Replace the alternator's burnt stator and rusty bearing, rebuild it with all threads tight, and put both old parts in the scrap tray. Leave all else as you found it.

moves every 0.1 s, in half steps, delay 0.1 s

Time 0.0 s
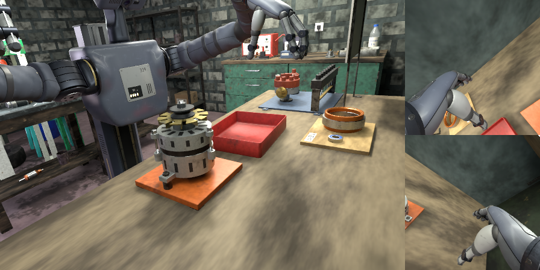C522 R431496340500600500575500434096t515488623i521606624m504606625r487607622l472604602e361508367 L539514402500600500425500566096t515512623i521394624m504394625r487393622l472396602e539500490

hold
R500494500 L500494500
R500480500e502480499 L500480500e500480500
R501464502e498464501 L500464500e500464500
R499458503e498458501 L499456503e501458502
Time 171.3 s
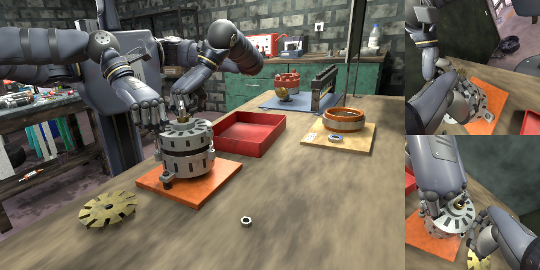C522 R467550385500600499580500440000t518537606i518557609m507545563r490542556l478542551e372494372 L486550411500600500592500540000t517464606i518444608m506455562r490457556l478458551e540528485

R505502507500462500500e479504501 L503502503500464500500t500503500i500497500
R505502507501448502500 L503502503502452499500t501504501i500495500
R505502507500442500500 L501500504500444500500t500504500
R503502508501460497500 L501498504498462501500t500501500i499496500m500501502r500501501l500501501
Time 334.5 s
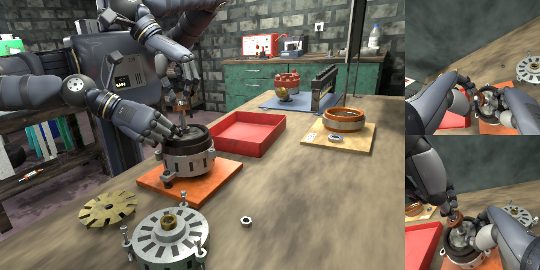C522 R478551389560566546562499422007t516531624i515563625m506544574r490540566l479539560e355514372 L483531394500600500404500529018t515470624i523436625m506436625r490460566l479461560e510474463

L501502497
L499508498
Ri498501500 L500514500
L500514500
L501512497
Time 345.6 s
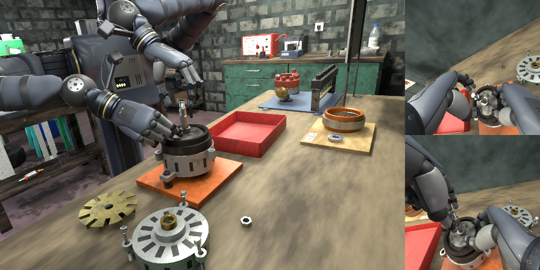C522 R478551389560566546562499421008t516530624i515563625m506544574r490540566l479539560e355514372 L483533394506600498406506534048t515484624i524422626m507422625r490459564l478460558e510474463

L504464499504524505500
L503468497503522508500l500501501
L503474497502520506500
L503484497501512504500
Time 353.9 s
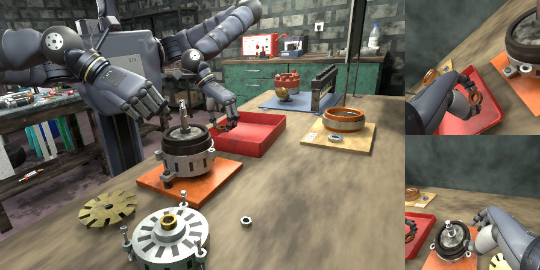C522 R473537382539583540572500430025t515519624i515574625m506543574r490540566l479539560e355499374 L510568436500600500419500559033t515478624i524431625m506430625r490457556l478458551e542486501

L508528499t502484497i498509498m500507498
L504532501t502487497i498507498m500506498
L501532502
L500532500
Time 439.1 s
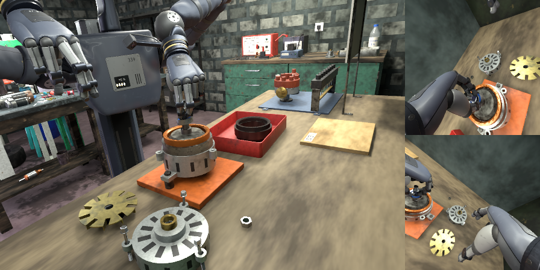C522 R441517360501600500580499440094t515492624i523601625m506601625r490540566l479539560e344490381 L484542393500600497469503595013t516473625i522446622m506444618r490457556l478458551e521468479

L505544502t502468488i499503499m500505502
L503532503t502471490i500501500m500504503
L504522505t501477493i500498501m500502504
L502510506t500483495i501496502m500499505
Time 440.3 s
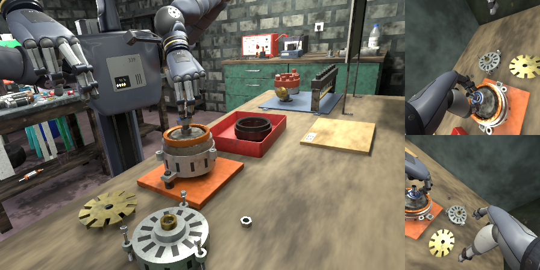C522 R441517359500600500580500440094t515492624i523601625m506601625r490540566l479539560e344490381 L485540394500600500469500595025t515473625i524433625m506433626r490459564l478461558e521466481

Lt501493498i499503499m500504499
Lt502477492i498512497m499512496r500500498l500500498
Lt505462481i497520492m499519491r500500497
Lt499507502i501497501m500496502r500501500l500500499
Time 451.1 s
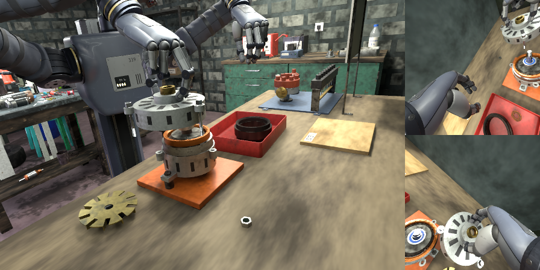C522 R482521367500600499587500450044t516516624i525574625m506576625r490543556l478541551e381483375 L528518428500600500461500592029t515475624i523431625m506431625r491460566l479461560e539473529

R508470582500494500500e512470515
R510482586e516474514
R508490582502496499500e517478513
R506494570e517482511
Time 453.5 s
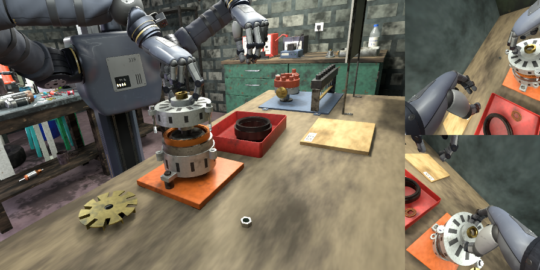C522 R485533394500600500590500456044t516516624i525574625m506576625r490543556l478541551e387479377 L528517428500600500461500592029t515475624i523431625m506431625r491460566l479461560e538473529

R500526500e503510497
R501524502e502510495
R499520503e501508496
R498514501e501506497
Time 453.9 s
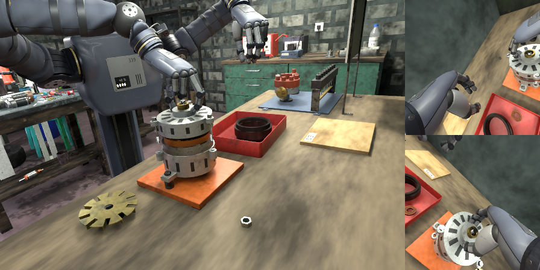C522 R485539394500600500590500456044t516516624i523575625m506576625r490543556l478541551e387482376 L528517428500600500461500592029t515475624i523431625m506431625r491460566l479461560e538473529

Re500502500
R498496501
hold
hold
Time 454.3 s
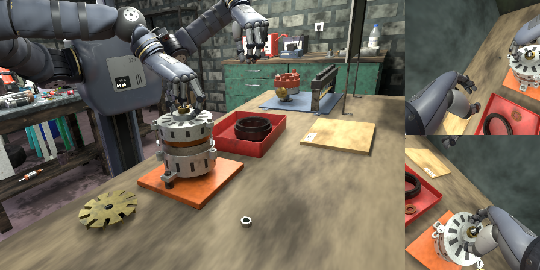C522 R485540394500600500590500456044t516516624i523575625m506576625r490543556l478541551e388483376 L528518428500600500461500592029t515475624i523431625m506431625r491460566l479461560e538473529

hold
hold
R498494501
hold
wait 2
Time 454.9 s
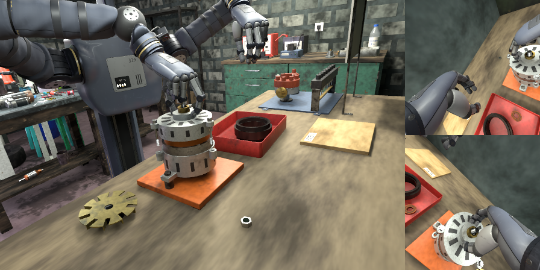C522 R485540394500600500590500456044t516516624i523575625m506576625r490543556l478541551e388483376 L528518428500600500461500592029t515475624i523431625m506431625r491460566l479461560e538473529

R496502501499500498500t500526494
R496506501497498499500
R496510501
R498512501
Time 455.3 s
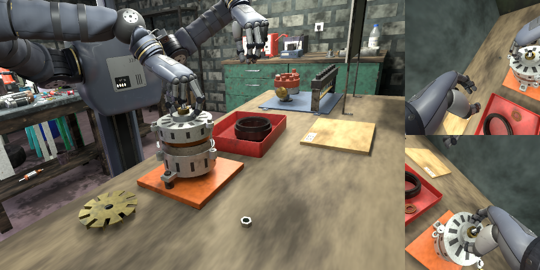C522 R485541394501600499590499456044t516516624i523575625m506576625r490543556l478541551e387483375 L528518428500600500461500592029t515475624i523431625m506431625r491460566l479461560e538473529

R498514501
R498514501
R498512501
R496510501
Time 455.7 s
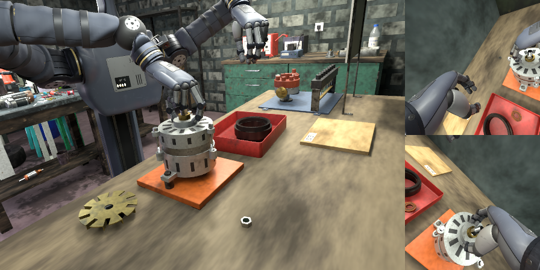C522 R485545394501600499590499457044t516516624i523575625m506576625r490543556l478541551e388485375 L528518428500600500461500592029t515475624i523431625m506431625r491460566l479461560e538473529

R496506501
hold
R496500499500500500500
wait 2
R497500499500502500500
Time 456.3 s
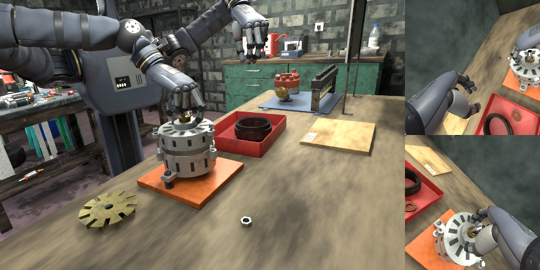C522 R485546394501600499590499457044t516516624i523575625m506576625r490543556l478541551e388486374 L528518428500600500461500592029t515475624i523431625m506431625r491460566l479461560e538473529

Rt500520496i499490498m500489497
R496500499500502500500t500507499i500497499m500496499
Rt500499500i500501500m500501500
Rt500498500i499502500m500502500
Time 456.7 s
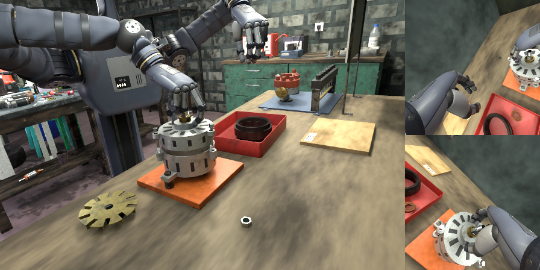C522 R485546394501600499590498456046t516516624i524576625m506577625r490543556l478541551e388486374 L528518428500600500461500592029t515475624i523431625m506431625r491460566l479461560e538473529

Rt500497500i499502500m500502500
R498502501t500496500i500503500m500503500
Rt500492500i500509500m500509500r500498503l501499504
Rt500494500i500509500m500508500r500499503l500499503
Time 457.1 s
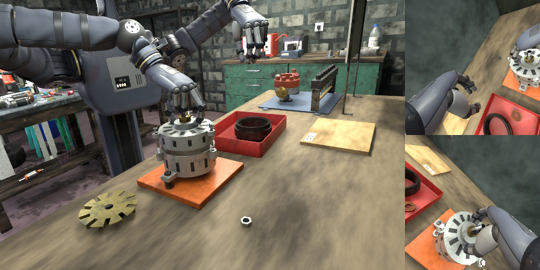C522 R485546394501600499590498455054t516512624i524580625m506581625r490543556l478541551e388486374 L528517428500600500461500592029t515475624i523431625m506431625r491460566l479461560e538473529

Rt499497500i500505500m500504500r500498506l501498506
Rr500499504l500499503
R500498500i500499500l500500503
Rr500500502l500500502
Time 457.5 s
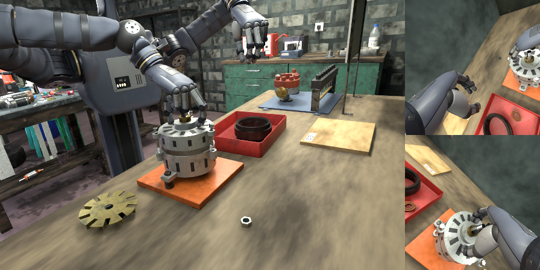C522 R485546394501600499590499455065t515507624i524587625m506587625r490541562l478539557e388486374 L528517428500600500461500592029t515475624i523431625m506431625r491460566l479461560e538473529

Rr500500502
R500500500r500500502
Rr500500502l501500501
Rl501500501
hold
Rr500499501
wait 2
R500480500
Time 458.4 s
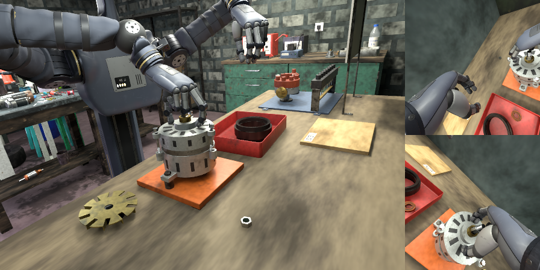C522 R485546394501600499590499455065t515507624i524586625m506587625r490540566l479539559e388486374 L528517428500600500461500592029t515475624i523431625m506431625r491460566l479461560e538473529

R500458500e495476508
R497446497e489470510
R489444493
R479446482
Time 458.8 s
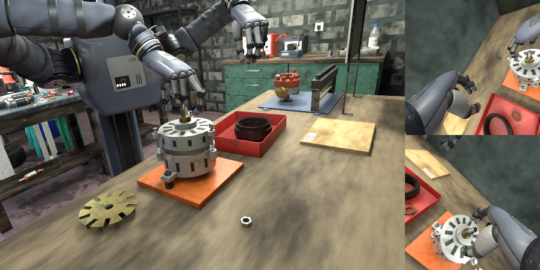C522 R484537394501600499590498456065t515507624i524586625m506587625r490540566l479539559e387482376 L528517428500600500461500592029t515475624i523431625m506431625r491460566l479461560e538473529

R469452473
R457462464
R452472462
R458480466
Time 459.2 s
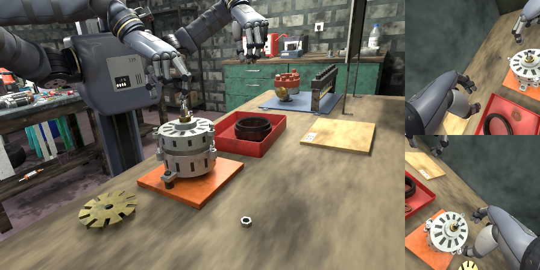C522 R477527387501600499589498455065t515507624i524586625m506587625r490540566l479539559e378480376 L528517428500600500461500592029t515475624i523431625m506431625r491460566l479461560e538473529

R470486475
R484494486
hold
hold
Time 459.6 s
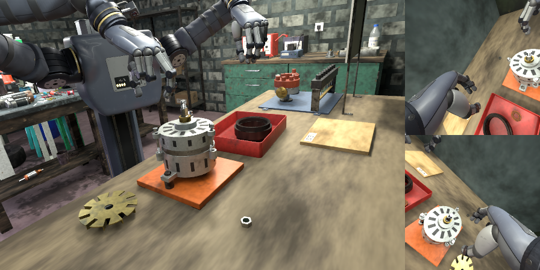C522 R471525383502600499590498456065t515507624i524586625m506587625r490540566l479539559e370482376 L528517428500600500461500592029t515475624i523431625m506431625r491460566l479461560e538473529

hold
Li500499500
Lt500504501i500494502m500503498
Lt500515502i498482503m499516486
Lt500527500i495472500m499524469
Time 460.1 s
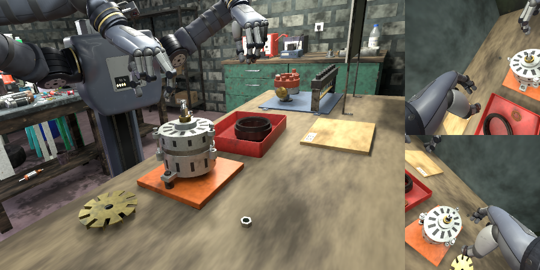C522 R471525383501600499590499455065t515507624i524586625m506587625r490540566l479539559e370482376 L528517428500600500461500592032t515478625i523427627m506434623r491460566l479461560e538473529

Lt500530498i493472497m500520461
Lt501522497i494482496m501507470
Lm501502485
Lm501501494
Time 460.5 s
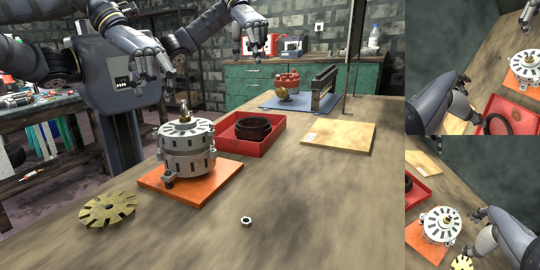C522 R471525383501600499590499455065t515507624i524586625m506587625r490540566l479539559e370482376 L528517428500600500461500592069t515510624i516395624m506456581r491460566l479461560e538473529

Lm500500495
hold
Rt500498501i499503501m500494499
Rt500492501i497509501m499478490
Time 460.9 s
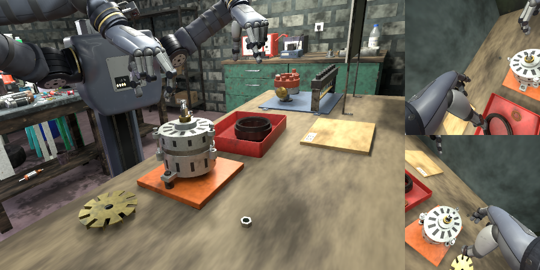C522 R471525383501600499590499455065t515507624i524587625m506586625r490540566l479539559e370482376 L528517428500600500461500592071t515512623i515394624m506456575r491460566l479461560e538473529

Rt500486500i494515500m499465472
Rt500485498i493514498m500466460
Rt500489498i495509498m501481463
hold
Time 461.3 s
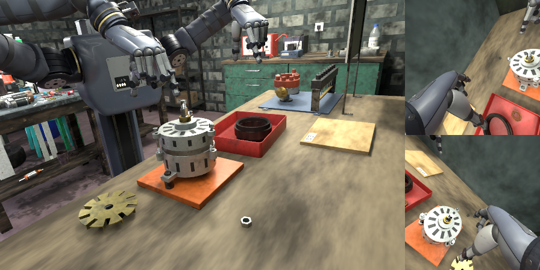C522 R471525383501600499590499455069t515491624i517604625m505546589r490540566l479539559e370482376 L528517428500600500461500592071t515512623i515394624m506456575r491460566l479461560e538473529

hold
Rm500500497
hold
hold
R498500501500486500500t500510501i499495501e494502500 L490504495500488500500t500496501i500504501
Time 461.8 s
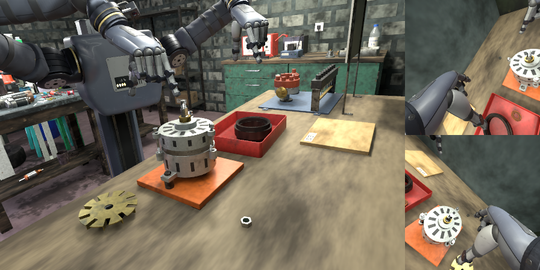C522 R471525383501600499590499455071t515488623i515604624m506544575r490540566l479539559e370482376 L528517428500600500461500592071t515512623i515394624m506456575r491460566l479461560e538473529

R498504501500470500500t500516501i499488501 L480506492500478500500t500489501i500511501
R498506501500464500500t500515497i500489500 L473508491500474500500t500487501i500512501
R496508501500464500500t500512491i500493498 L473510491500474500500t500489498i500513494
R499506503500464500500t501513483i500491488 L476512492500476500500t500490492i500513487
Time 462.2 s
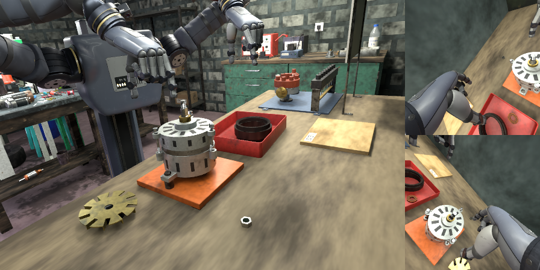C522 R471526383501600499596499472050t515503623i515592626m506544574r490540566l479539559e368485375 L524519427500600500449500586056t516502625i515405625m506456575r491460566l479461560e537469525

R499506503500464500500t501510486i501488482 L478512493502476499500t500488485i501513484
R499506503500464500500t501512491i501490485 L478512491502474499500t500490485i501511489e476470464
R498508501500466500500t501511497i502491493 L475512490500474500500t501489490i501510495e474470465
R498508501500466500500t501512499i501490499 L475510490499476498500t501488496i501509499
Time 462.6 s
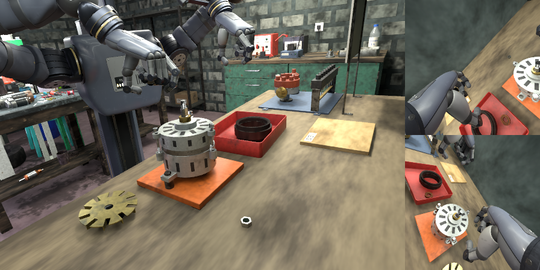C522 R471527384501600499600499499028t516518607i516578609m506544574r490540566l479539559e368490373 L519521425500600501433499575031t516486611i516423609m506456575r491460566l479461560e533463518

R499508503500464500500t501508500i502488500e509514495 L478512491500476500500t501490498i502512500
R499506503500464500500i501490500 L478512491500476500500t501491499i501505500
R499508503500464500500t500502500i500495500 L476512492500474500500i501505500
R499508503500464500500t500499500 L476510492500474500500t500496500i500503500
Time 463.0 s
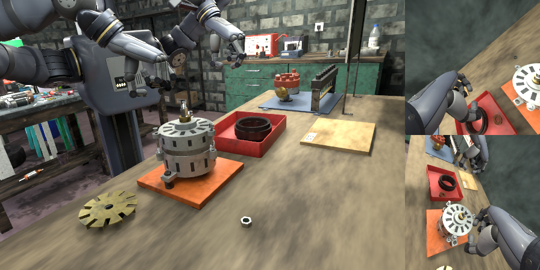C522 R470529384501600500597499526010t517529606i518565608m506543574r490540566l479539559e369493372 L514524423500600500421500561013t517474606i518436608m506456574r491460566l479461560e528459510

R498508501500464500500t500500499i501494498m500500498r500500498l500500499 L476510492500476500500t499503499i500504498
R499506503500464500500t500502500i500498500m500501500r500501500l500500501 L476512492500476500500t501493496i502513494m500500497r499500498l500500498
R499506503501464502500t500502499i500497499m500500501l500500501 L476512492500476500500t501498500i500501500m501500500r499500500l501500500
R499508503499464503500t501508497i501494497m500500498r500500498l500500498e525506497 L476512492500474500500i499497502m500500501r500500501l500500501
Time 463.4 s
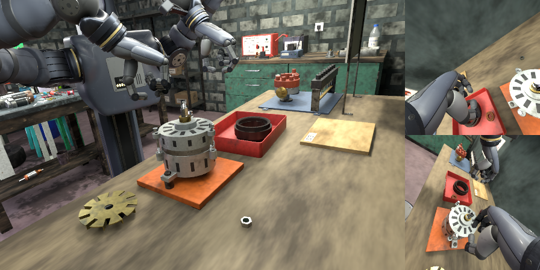C522 R470531384501600500586499551007t517530606i518560607m506543573r490540565l479539559e373498371 L509526421500600500410500544006t517470605i519442606m506457573r490460565l479461559e522455501

R499508503498466501500t500501500i500501500m500500501r500499500l501500500e523504498 L476512492500474500500t500501502l500500501
R499506503500466500500m500500501r500500501e523508498 L476512492500476500500
R499506503500464500500i499504502l500500501 L476510492500476500500
R499508503500464500500t500499501 L478510491500476500500
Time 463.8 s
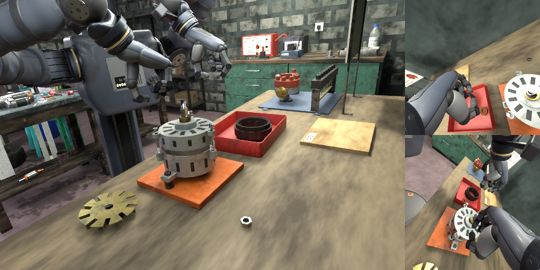C522 R470532385501600500569499572003t518533605i518560607m506543574r490540566l479539559e378499370 L503529419500600500404500526005t518468606i518439608m506457574r490460566l478461560e516454492

R501508502500464500500 L478512491501476502500
R500508500501464502500 L476512492501474502500e487516458
R498506501501466502500 L476512492500474500500e487518458
R499506503498466501500 L478512491500476500500
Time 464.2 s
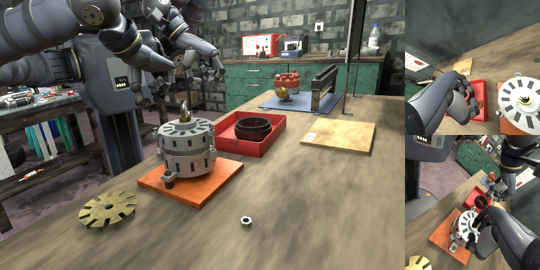C522 R470534385501600501547499588005t518532606i518561608m506543574r490540566l479539559e385502370 L498531417500600500400500507005t518468606i518439608m506457574r490460566l478461560e511455484

R499508503498464501500 L476510492500476500500
R499508503500464500500e536498504 L476510492500476500500
R501506502500466500500 L476512492500476500500
R501506502500466500500 L478514493500474500500
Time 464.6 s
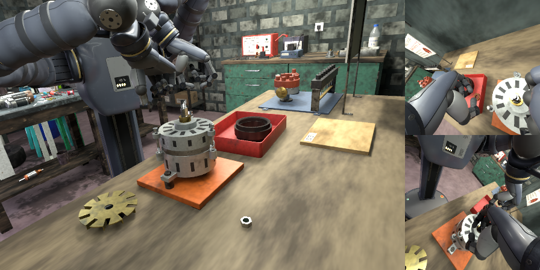C522 R469536385500600500522500598005t518532606i518561608m506543574r490540566l479539559e392503371 L493534415500600500401500489005t518468606i518439608m506457574r490460566l478461560e506457476

R499510503501466502500 L480514492500474500500
R499512503499468503500 L483518493500478500500
R499518503498474501500 L485522495500480500500e494524472
R499528503500484500500 L488530496e509536471
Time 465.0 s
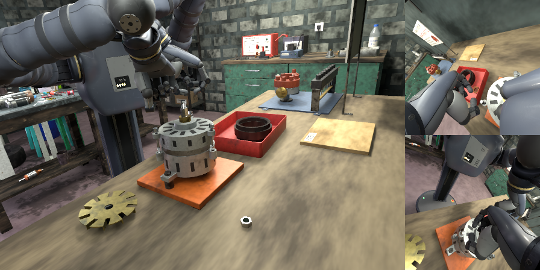C522 R469537386500600500496500600005t518532606i518561608m506543574r490540566l479539559e399504372 L488537413500600500405500470005t518468606i518439608m506457574r490460566l478461560e501459469

R498536501 L492536496500496500500e519538476
R498526501 L496524499e514526484
L498508501e505510496
hold
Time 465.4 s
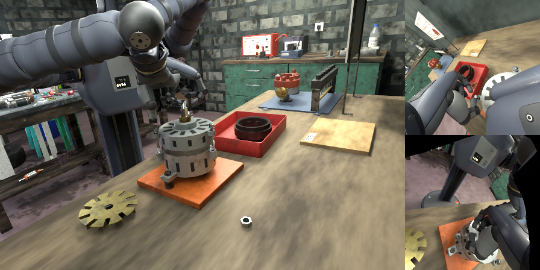C522 R469544386500600500489500599005t518532606i518561608m506543574r490540566l479539559e400507372 L487544412500600500406500465005t518468606i518439608m506457574r490460566l478461560e504466464

hold
hold
R502500499
R502506499 L500506500
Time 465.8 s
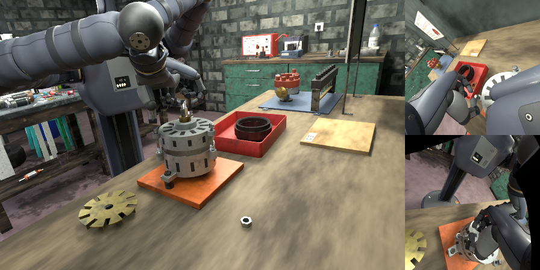C522 R469544386500600500489500599005t518532606i518561608m506543574r490540566l479539559e400507372 L486544412500600500406500465005t518468606i518439608m506457574r490460566l478461560e504467465

R500518500 L500518500
R500526500 L500526500
R499528498 L498528501501502502500e509520488
R499522498 L498520501e509520490
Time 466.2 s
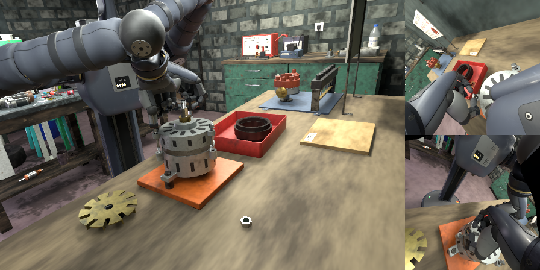C522 R469547386500600500489500599005t518532606i518561608m506543574r490540566l479539559e400509372 L487547412500600500406500465005t518468606i518439608m506457574r490460566l478461560e504468463

L500508500500500500500
hold
hold
L500500500
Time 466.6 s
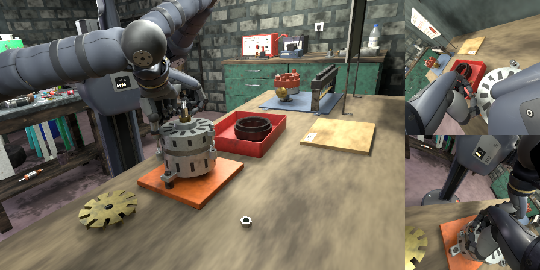C522 R469550386500600500489500599005t518532606i518561608m506543574r490540566l479539559e399510372 L486550412500600500406500466005t518468606i518439608m506457574r490460566l478461560e505471462

hold
Rt500503500i500497500 Lt500497500i501503500
Rt500505500i501495500 Lt500495500i501505500
R501500502499506498500i500497500 L500500500500506500500
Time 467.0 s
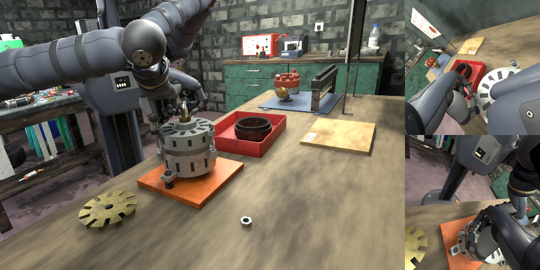C522 R469550386500600500489500599004t518533606i518561608m506543574r490540566l479539559e399510372 L486550412500600500406500466005t518467606i518439608m506457574r490460566l478461560e505471462

R500500500499542498500i500501500e461496491 L500500500500542500500i499500500
R499500496500582500500t500497500i500498499 L500500500500582500500t500503500i500501499
R497500497500602500500t500500498i501495498m500500499r500500499l500500499e402494488 L501500502500602500500t500500499i501504498m500500499r500500499l500500499
R499500498500608500500t501503497i502492496m500500497r500500497l501500497 L503500501500608500500t500497497i501507496m500500497r500500497l501500497
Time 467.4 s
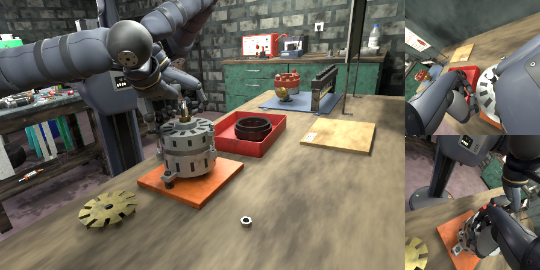C522 R469550386500600500520500598000t518536606i518560608m506543574r490540566l479539559e391510370 L487550412500600500400500496001t518464606i518441608m506457574r490460566l479461560e509469466

R501500496500608500500t501506497i502491496e405480502 L502498499499606503500t500494497i501508496e568500569
R499498496501606497500m500500497r500500497l501501497 L501498497499604503500m500500497r500500497l501499497
R495498498501596497500t501506498m500500497r500500497e434460511 L499498498498596501500t500494497i501508496m500500497r500500497
R496500499499586498500m500500497r500500497l500500498 L502500499500586500500t500493497m500500497r500500497l500500498e557524563
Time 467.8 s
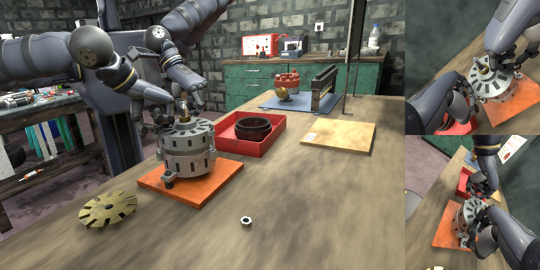C522 R469550385499600500584501554000t518536605i519557608m506543571r490540563l479540556e372505370 L487550412499600501428499569000t518465606i518443608m506456571r490460563l479461557e523469480

R497500499499574498500i501492496m500500497r500500497l500500498 L502500499500572500500m500500497r500500497l500500498
R498500501501544497500t501506497m500500497r500500497l500500498 L502500499498542501500i502508496m500500497r500500497l500500498
R500500500m500500497l500501498
R500500500500502500500m500500497r500501498l500501498 L502500499500500500500t500493496m500500497r500499498l500499498
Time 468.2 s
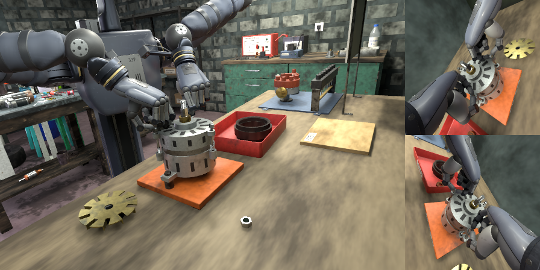C522 R468550385501600500600499505000t517536606i519557608m506543567r490540559l479540554e365498372 L487550412500600500472500596000t518464606i519443608m506456567r491460559l479460554e533474491

hold
Rm500501498r500501498l500501499
R500500500498508501500 L502500499500508500500i500507496m500499498r499499499l500499499
R498500501501536502500 L502500499500536500500e513504523
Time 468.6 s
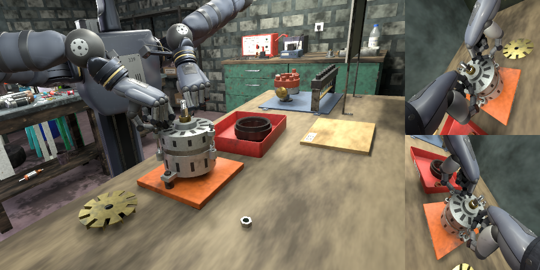C522 R468550385501600500600499504000t517536606i520557608m506544564r490541557l478541552e365498372 L487550412500600500472500596000t519465606i520444608m506456564r491459557l479459552e533474491

R498500501501566502500t502506497m500501499r499501499 L502502499501566502500e519510536
R498500501500576500500e520482501 L502500499500576500500r500499499
R499500503500572500500 L503500497500572500500
R499500503500570500500 L503500497500570500500e536570511
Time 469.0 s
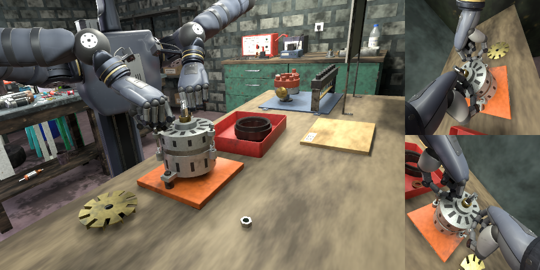C522 R468550385500600500593500464000t517536605i520557608m506545563r490542556l478542551e367494372 L487550412500600501512499599000t519465606i519444608m506455563r490458556l478458551e537476497

R501500502500570500500 L501500497499570503500e540602498
R501502502500576500500 L503502497499576503500e533620486
R501502502500582500500 L502502495499582503500e519624470
R501502502501590502500 L502502495500590500500e500604453
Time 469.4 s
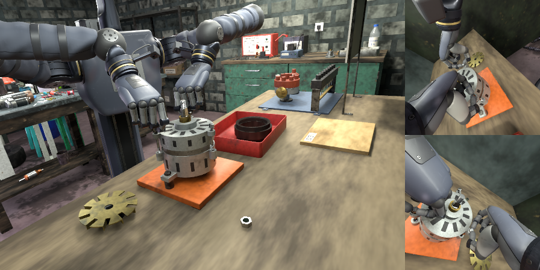C522 R467550385501600500561500421000t517536605i520556608m506545562r490542556l478542551e378490372 L487550412500600501561499579000t519465606i519444608m506455563r490458556l478458551e544495497

R503502503501600502500 L501502496500600500500
R503502503499578503500 L501502496501580502500
R503502501499536503500 L501500496501538504500
L501500496501510502500
